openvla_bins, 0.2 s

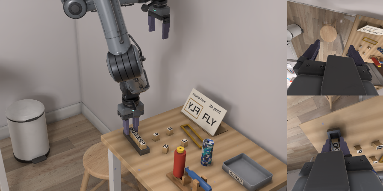R -52 138 1621, -1 86 51, 89 -23 40, 31. L 66 -283 1779, -1 86 51, 55 43 -71, 94. Base. Camera 1789, 1 -86 -51

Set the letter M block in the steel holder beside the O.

128 126 127 128 128 128 84 128 128 128 128 128 128 255 128 128 128
